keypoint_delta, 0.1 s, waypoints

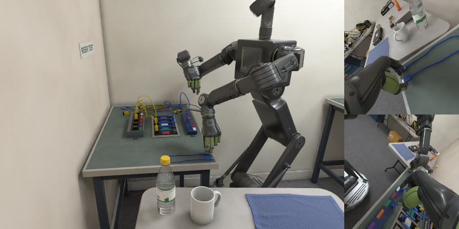R 134 348 1301, 8 100 -3, 34 -5 -94, 15, tips 15 25 124, 15 69 125, 7 43 74, -10 40 66, -22 40 59. L 155 520 937, -1 100 -1, -11 1 99, 28, tips 15 -26 124, 24 -69 126, 6 -68 125, -10 -40 66, -21 -39 59. Base. Camera 553, 0 35 94, 100 1 0

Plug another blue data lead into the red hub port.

R501500499498500502497500502t500500500i500500500m500500500r500500500l501500499 L501520500498500503499500494t500500500i500499500m500499500r500500500l501500498 B501500500
